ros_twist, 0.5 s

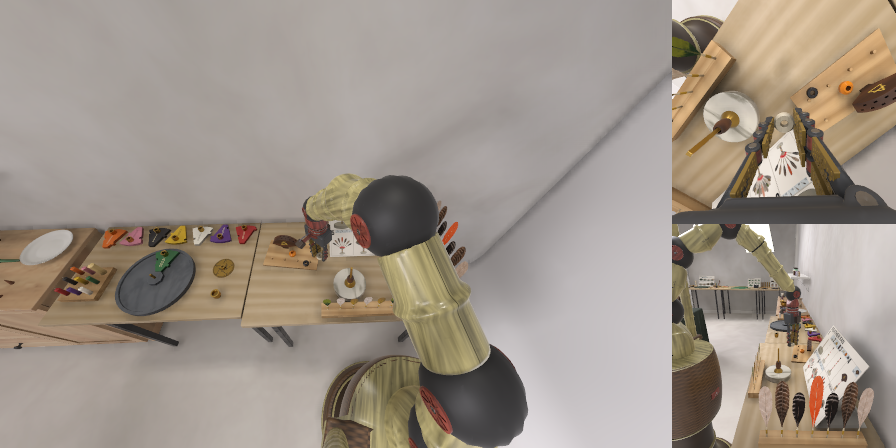R 495 351 148, 0 1 -100, 53 85 1, 31. Base. Camera 52 210 938, 61 11 -79, 17 -98 0

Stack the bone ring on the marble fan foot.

twist: {linear: {x: -0.023, y: -0.172, z: 0.062}, angular: {x: 0.00, y: 0.01, z: 0.72}}
gripper: {position: 0.022}
cmd_vel: {linear: {x: 0.000, y: 0.000}, angular: {z: 0.000}}
